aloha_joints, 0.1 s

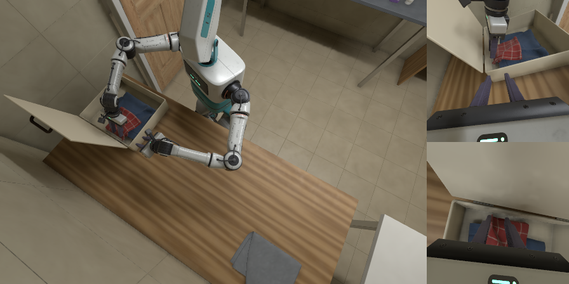R joints 103 21 -105 71 89 -68 27, 654 -117 92, 38 4 -93, 38 -92 12, 38. L joints 81 46 -74 98 -82 52 -27, 566 52 153, 33 -70 -64, -94 -32 -14, 39. Torso joints 270. Base. Camera 462 571 1119, -19 -27 -94, -79 62 -1
[1.415, 0.795, -1.285, 1.710, -1.427, 0.903, -0.476, 0.30, 1.791, 0.369, -1.826, 1.236, 1.549, -1.194, 0.475, 0.30, 0.270, 0.000, 0.000, 0.000]

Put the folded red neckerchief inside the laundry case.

[1.415, 0.794, -1.285, 1.709, -1.427, 0.903, -0.476, 0.30, 1.818, 0.385, -1.789, 1.173, 1.624, -1.290, 0.254, 0.32, 0.270, 0.000, 0.000, 0.000]
